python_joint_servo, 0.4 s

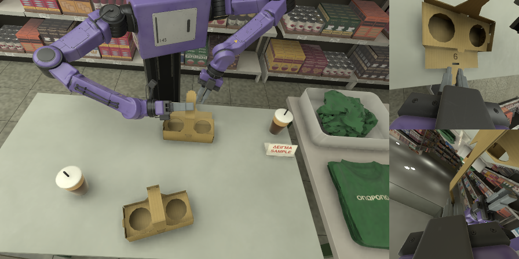R joints 71 67 89 114 35 -32 7, 512 -85 187, 36 93 8, -61 31 -73, 5. L joints 119 35 58 122 -66 -46 60, 419 6 101, 12 -44 -89, -52 -79 32, 14. Torso joints 689. Base. Camera 981 -316 767, -51 28 -81, 40 91 7
right.servo_j([1.234, 1.172, 1.554, 1.988, 0.619, -0.550, 0.128])
right.gripper.move(0.005)
left.servo_j([2.080, 0.611, 1.015, 2.125, -1.145, -0.803, 1.053])
left.gripper.move(0.014)
torso.move(0.689)
base.move(0.000, 0.000, 0.000)

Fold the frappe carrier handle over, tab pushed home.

right.servo_j([1.200, 1.171, 1.576, 1.991, 0.519, -0.538, -0.138])
right.gripper.move(0.000)
left.servo_j([1.855, 0.955, 1.030, 2.217, -0.890, -0.810, 0.550])
left.gripper.move(0.000)
